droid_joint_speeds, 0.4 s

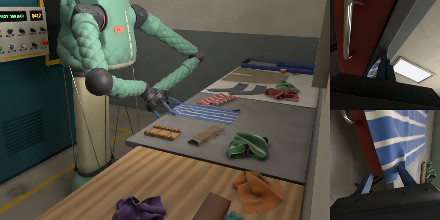R joints 60 39 -116 132 -6 -86 15, 502 -68 785, 73 10 -68, 67 9 74, 68. L joints 49 45 -123 127 -63 -94 -145, 466 123 808, 98 -19 -4, 8 23 97, 2. Torso joints 756. Base. Camera 1350 -1549 1393, -47 82 -32, 86 51 2

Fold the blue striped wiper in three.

[0.03, 0.00, -0.01, 0.03, 0.04, -0.01, 0.00, 0.38, 0.00, 0.00, 0.00, 0.00, 0.00, 0.00, 0.00, 0.99, 0.000, 0.000, 0.000, 0.000]
